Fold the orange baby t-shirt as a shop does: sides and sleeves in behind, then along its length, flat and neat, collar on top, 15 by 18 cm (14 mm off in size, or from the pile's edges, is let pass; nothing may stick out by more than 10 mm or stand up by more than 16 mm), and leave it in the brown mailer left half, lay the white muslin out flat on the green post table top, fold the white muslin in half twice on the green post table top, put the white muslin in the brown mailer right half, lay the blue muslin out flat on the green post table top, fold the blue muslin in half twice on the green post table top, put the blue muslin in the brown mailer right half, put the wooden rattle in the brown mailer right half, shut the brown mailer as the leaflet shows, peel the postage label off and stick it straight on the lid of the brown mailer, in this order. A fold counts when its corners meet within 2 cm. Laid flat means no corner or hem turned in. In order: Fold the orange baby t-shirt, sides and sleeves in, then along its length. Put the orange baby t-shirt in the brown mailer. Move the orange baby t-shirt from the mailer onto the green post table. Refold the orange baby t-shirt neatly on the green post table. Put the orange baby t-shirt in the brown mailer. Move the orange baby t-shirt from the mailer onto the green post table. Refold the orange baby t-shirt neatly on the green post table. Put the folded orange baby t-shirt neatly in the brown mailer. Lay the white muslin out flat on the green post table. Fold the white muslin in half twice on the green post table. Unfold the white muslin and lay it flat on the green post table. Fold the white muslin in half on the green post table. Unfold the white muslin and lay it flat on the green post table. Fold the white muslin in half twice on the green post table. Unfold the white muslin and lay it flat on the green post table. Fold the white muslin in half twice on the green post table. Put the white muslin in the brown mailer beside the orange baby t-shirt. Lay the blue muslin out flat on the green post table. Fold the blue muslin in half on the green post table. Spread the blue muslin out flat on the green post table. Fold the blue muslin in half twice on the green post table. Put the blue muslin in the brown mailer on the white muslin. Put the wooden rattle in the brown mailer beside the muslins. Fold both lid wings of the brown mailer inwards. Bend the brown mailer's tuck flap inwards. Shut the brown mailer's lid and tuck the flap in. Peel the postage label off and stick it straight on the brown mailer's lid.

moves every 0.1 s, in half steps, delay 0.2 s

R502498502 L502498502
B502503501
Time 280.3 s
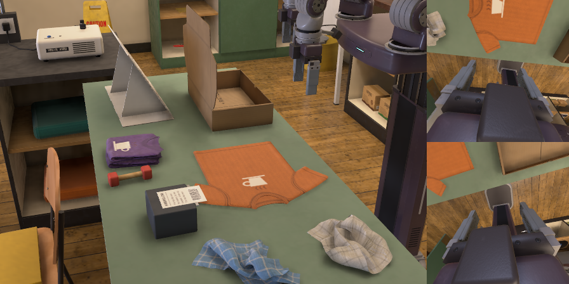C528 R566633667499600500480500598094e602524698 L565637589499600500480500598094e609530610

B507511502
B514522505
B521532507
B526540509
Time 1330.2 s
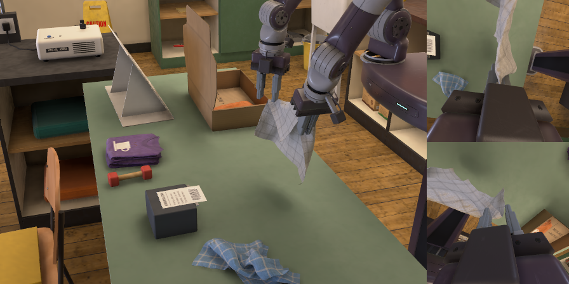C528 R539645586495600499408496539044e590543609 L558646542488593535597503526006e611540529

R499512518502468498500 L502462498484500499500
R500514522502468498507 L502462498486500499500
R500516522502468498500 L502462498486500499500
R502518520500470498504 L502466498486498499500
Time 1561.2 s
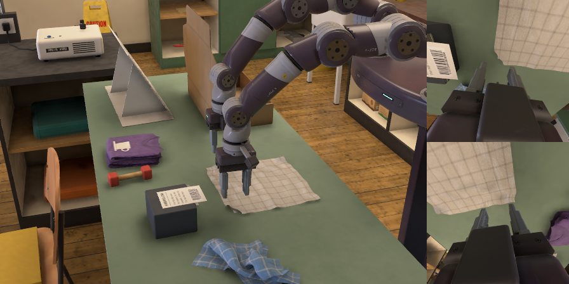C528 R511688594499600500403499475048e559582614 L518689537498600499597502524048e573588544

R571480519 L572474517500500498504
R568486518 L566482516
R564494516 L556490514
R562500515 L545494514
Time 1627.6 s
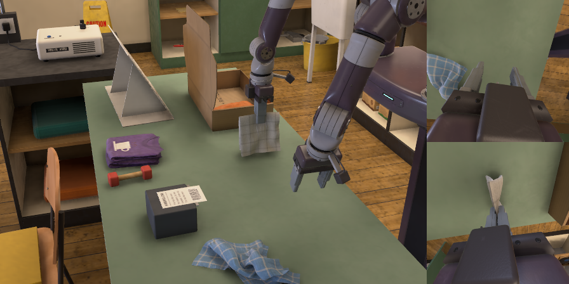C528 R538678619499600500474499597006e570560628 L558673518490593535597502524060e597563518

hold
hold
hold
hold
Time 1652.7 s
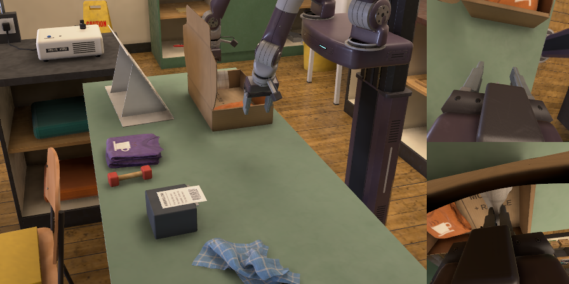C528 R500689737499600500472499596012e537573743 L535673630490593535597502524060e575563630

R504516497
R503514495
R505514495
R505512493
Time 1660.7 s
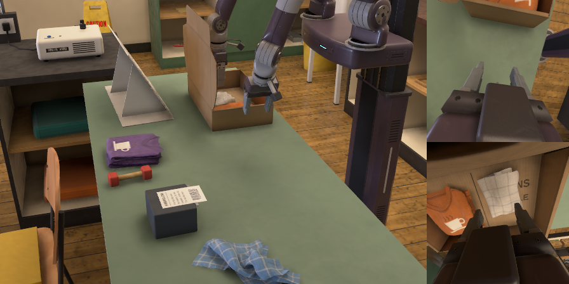C528 R505686724499600501472499596071e541569735 L535673630490593536597502524060e574563630

R506516489500496500500
R506518487502494500493
R507522482502494502500
R509526482500494502494
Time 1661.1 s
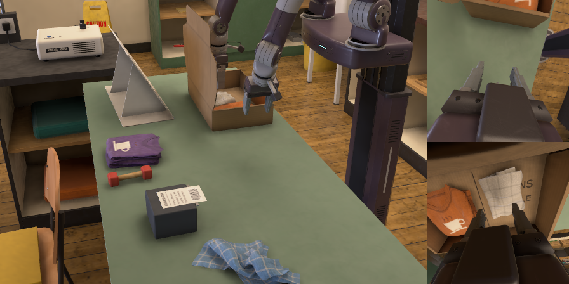C528 R506689722499600501470499595054e541572733 L535673630490593535597502524060e575563630

R508528486500494502500
R504528489502494502500
R503528495502494500500
R502530500
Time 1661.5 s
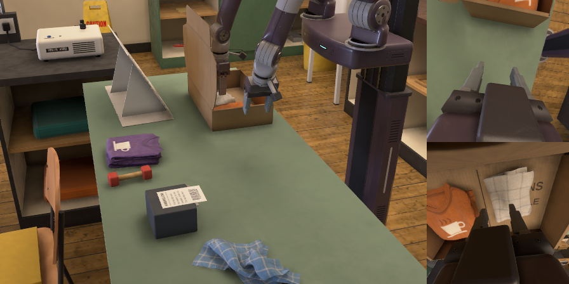C528 R507695718498600503465497594048e540578729 L535673630490593535597502524060e575563630

R500530502
R500526502
R502520502
R502514502
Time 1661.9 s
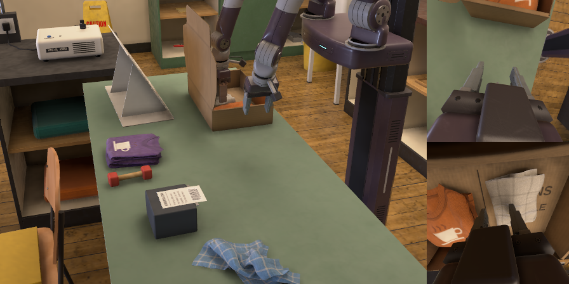C528 R507702718499600503463496593048e538584728 L535673630490593535597502524060e575563630

hold
R500502502
hold
hold
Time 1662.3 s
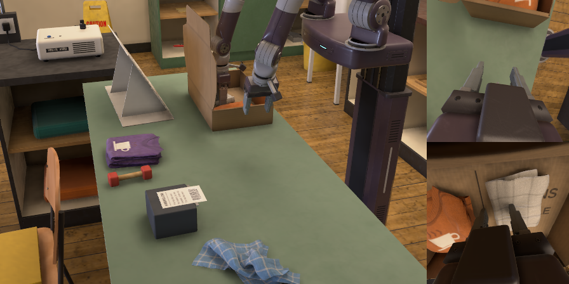C528 R507705718499600503463496593048e538585728 L535673630490593536597502524060e575563630

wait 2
R502498502
R502500502
R502502502
R502502502
hold
R503502504498500500495
hold
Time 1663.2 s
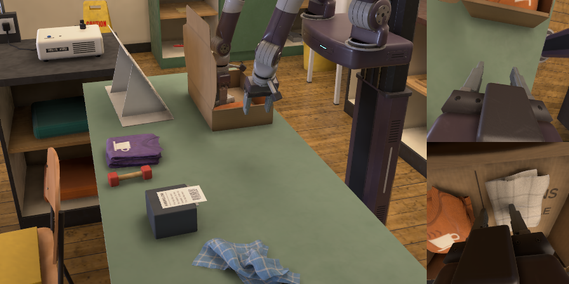C528 R507705718498600503463496593048e538586728 L535673630490593536597502524060e574563630

R501502506500500500496
R501504506
R501504506500500498495
R501502506
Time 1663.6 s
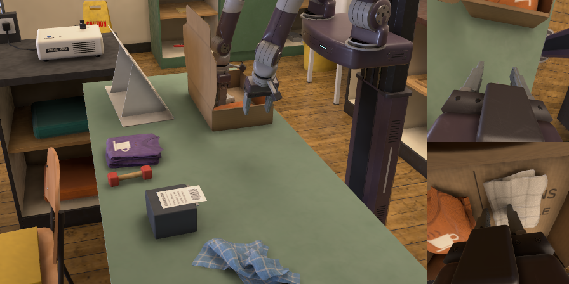C528 R507705718497600503463496593039e538585728 L535673630490593536597502524060e574563630

R501502506500500500496
R501504506
R501502506498500498496
R501502506
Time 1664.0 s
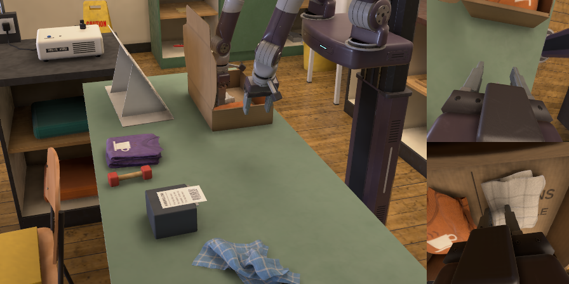C528 R506705719497600503463496593031e537586729 L535673630490593536597502524060e574563630

R501504506500500500496
R501504506
R501502506500500498496
R501502508
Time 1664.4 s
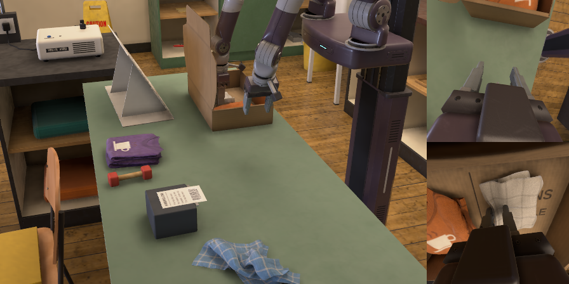C528 R506705720497600503464496593023e537585730 L535673630490593536597502524060e574563630

R501504506
hold
hold
hold
hold
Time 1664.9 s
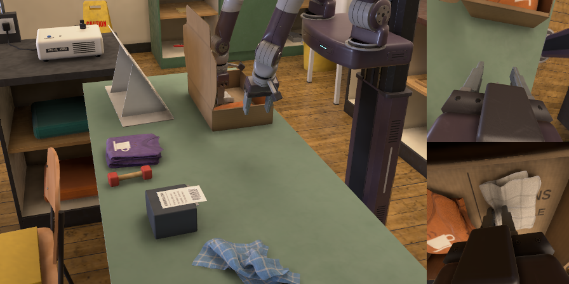C528 R506705721498600503464496593019e537586730 L536673630490593536597502524060e574563630

R503502506500500500495
R501500508
R502500510500500500493
R501502508
R501502506500500498497
R501502506
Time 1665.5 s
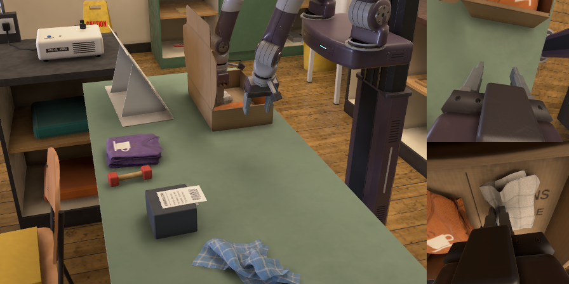C528 R506705722498600503464496593011e537585731 L535673630490593536597502524060e574563630

R500502508500500500495
hold
R501502506
hold
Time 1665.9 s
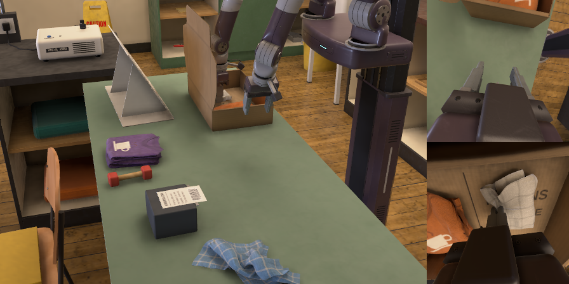C528 R505705723498600503464497593003e536585732 L535673630490593536597502524060e574563630

hold
R502504502
hold
hold
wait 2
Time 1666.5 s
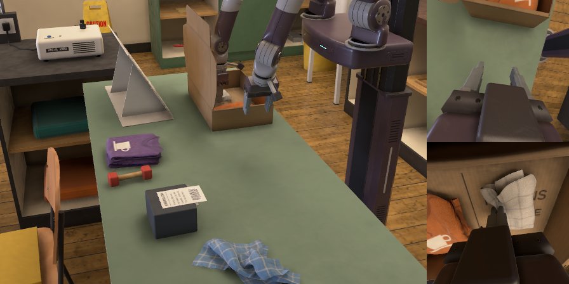C528 R505705723498600503464497593003e536585732 L535673630490593536597502524060e574563630

R501500504
R501494504
R502488502498500500500
R502484502
R502480502
R502478502498500498500
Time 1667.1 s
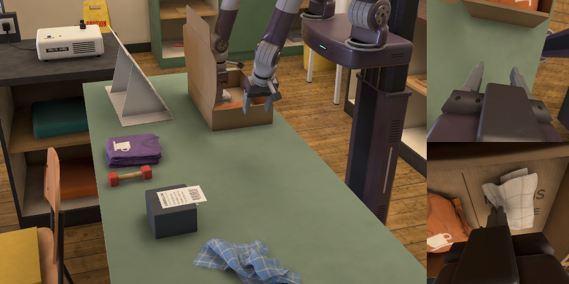C528 R505703723498600502464497593003e537583732 L535673630490593536597502524060e575563630

R500480502
R500480502
R500480502500502500500
R500482502
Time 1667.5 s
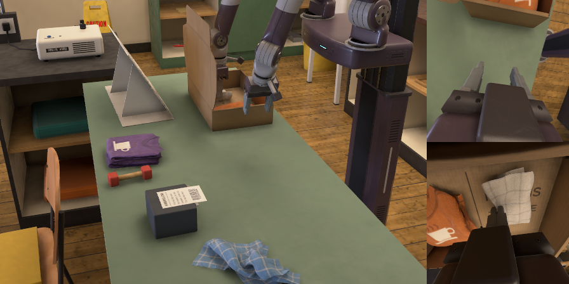C528 R505699723499600501464498593003e537580733 L535673630490593536597502524060e575563630

R500486502498500498500
R502490502498500498500
R502494500
R502496500
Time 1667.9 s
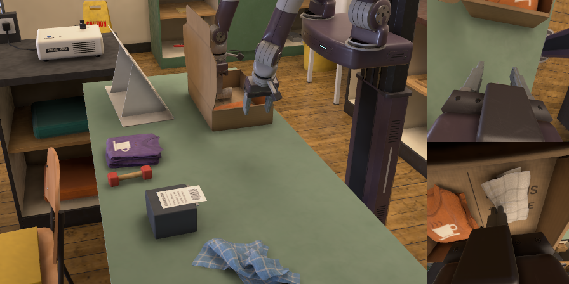C528 R505696724499600500465499594003e538577734 L535673630490593536597502524060e575563630

hold
hold
R501494504
R499490506
R499486506500502500500
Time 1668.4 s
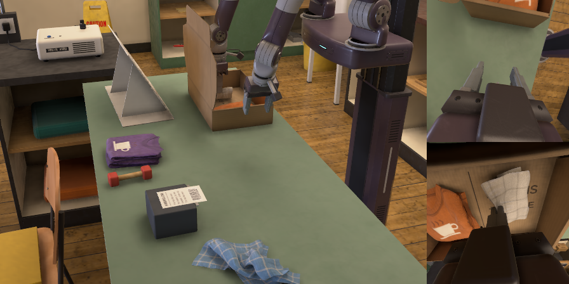C528 R505695723499600500465499594003e538577734 L535673630490593536597502524060e575563630

R500482508
R500478508500502500500
R500476508500502500500
R500476510500502500500
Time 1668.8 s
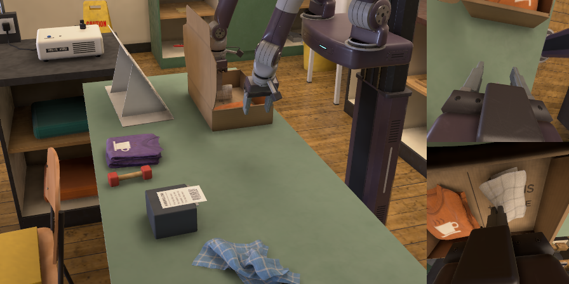C528 R505692725499600500466499594003e539574735 L535673630490593536597502524060e575563630

R500476512500502500500
R500476510500502500500
R500478510500502500500
R498478511
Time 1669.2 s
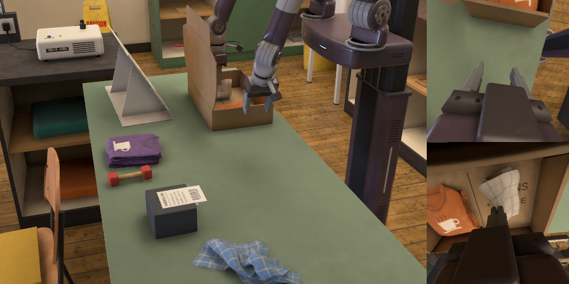C528 R504687727499600500467499594003e540570737 L535673630490593536597502524060e575563630

R498476511500502500500
R498476513
R500478512500502500500
R500478510500504500500
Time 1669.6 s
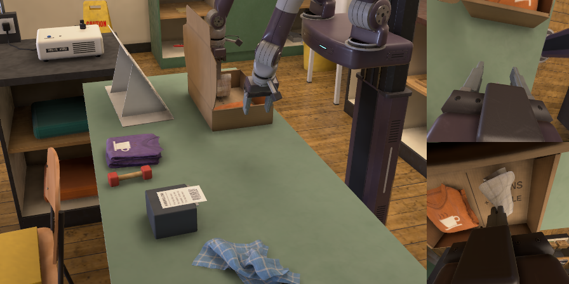C528 R504682729499600500469499595003e542566739 L535673630490593536597502524060e574563630

R498476511
R498478511
R500480510500502500500
R501484508
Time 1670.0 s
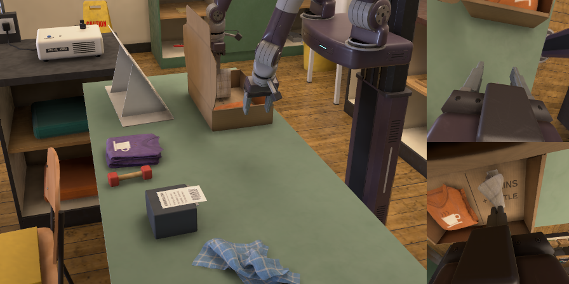C528 R503677731499600500470499596003e543563741 L535673630490593536597502524060e574563630

R501488506
R501494504
hold
hold
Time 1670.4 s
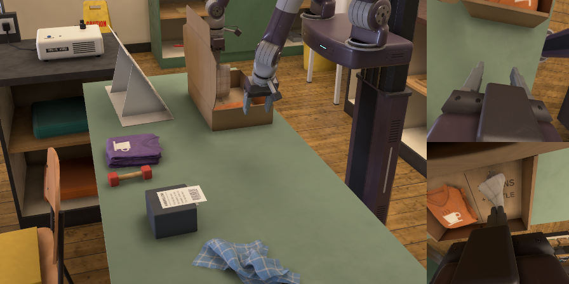C528 R503674733499600500471499596003e544561742 L535673630490593536597502524060e574563630

hold
hold
hold
hold
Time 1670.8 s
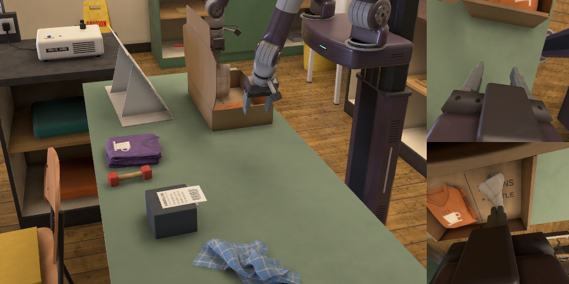C528 R503674733499600500471499596003e544561742 L535673630490593536597502524060e574563630

R503498493
R506498487
R508498478
R509498472
R508496468
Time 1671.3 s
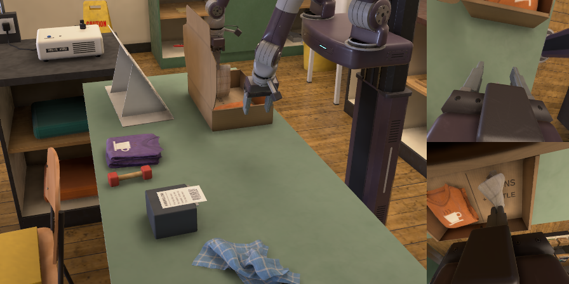C528 R503674731499600500471499596003e545561740 L535673630490593535597502524060e574563630

R510496466
R512498465
R510498466
R508498468500502500500
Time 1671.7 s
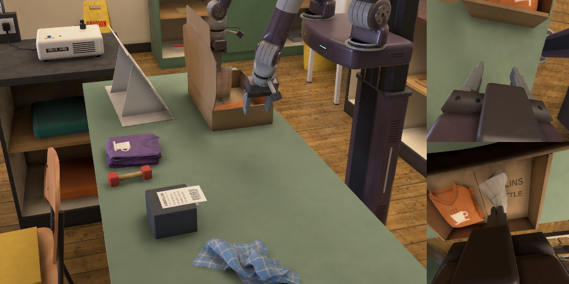C528 R505674723499600501471499596003e546561735 L535673630490593535597502524060e574563630

R509498472
R508498476
R507498482
R505504493
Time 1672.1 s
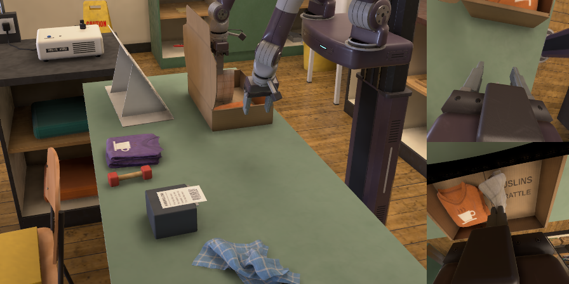C528 R507674716499600501472499596003e547561731 L535673630490593536597502524060e574563630

R500510502
R499516506
R500520508
R500520512
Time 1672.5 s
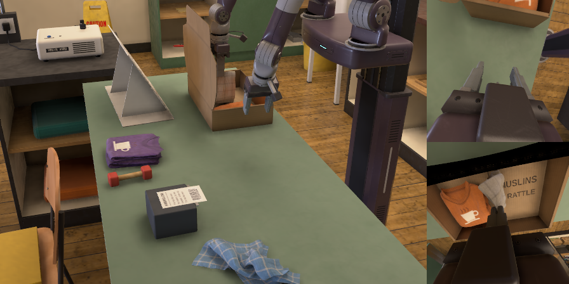C528 R507676714499600501472499596003e546563731 L535673630490593536597502524060e575563630

R499520516
R496520521
R494520523
R496518523
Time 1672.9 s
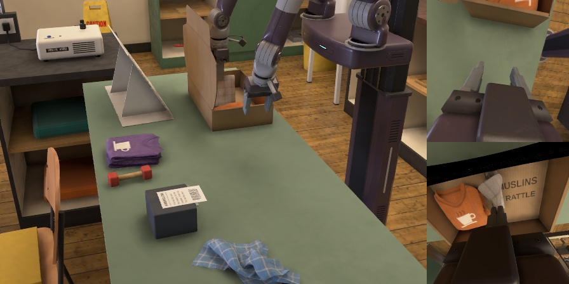C528 R506681717499600501472499596003e544567732 L535673630490593536597502524060e575563630

R496516523
R496516523
R496518523
R496516523
